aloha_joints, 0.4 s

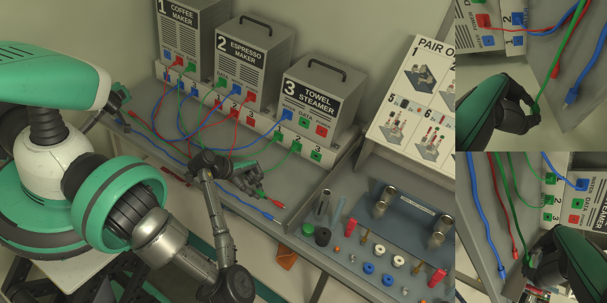R joints 18 47 -33 134 -7 -101 9, 425 -291 71, 11 -75 -66, 97 21 -8, 4, tips 15 34 123, 16 61 125, 7 45 62, -10 42 56, -22 42 51. L joints 1 13 -6 131 -34 -87 -17, 425 352 71, 0 77 -63, -100 1 1, 3, tips 16 -35 125, 16 -60 126, 7 -45 63, -10 -43 56, -22 -42 51. Torso joints 291. Base. Camera -240 -652 983, 57 41 -71, 62 -79 4
[0.014, 0.230, -0.112, 2.283, -0.593, -1.527, -0.303, 0.03, 0.016, -0.035, 0.125, 0.016, -0.060, 0.126, 0.007, -0.045, 0.063, -0.010, -0.043, 0.056, -0.022, -0.042, 0.051, 0.311, 0.826, -0.580, 2.345, -0.115, -1.756, 0.151, 0.04, 0.015, 0.034, 0.123, 0.016, 0.061, 0.125, 0.007, 0.045, 0.062, -0.010, 0.042, 0.056, -0.022, 0.042, 0.051, 0.291, 0.000, 0.000, 0.000]

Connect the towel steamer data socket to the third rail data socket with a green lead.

[-0.066, 0.237, -0.112, 2.409, -0.608, -1.578, -0.330, 0.00, 0.017, -0.048, 0.121, 0.018, -0.047, 0.122, 0.007, -0.045, 0.062, -0.010, -0.043, 0.056, -0.021, -0.042, 0.051, 0.345, 0.824, -0.546, 2.402, 0.011, -1.903, 0.043, 0.00, 0.015, 0.044, 0.120, 0.017, 0.051, 0.121, 0.007, 0.045, 0.063, -0.011, 0.043, 0.056, -0.021, 0.041, 0.051, 0.291, 0.000, 0.000, 0.000]
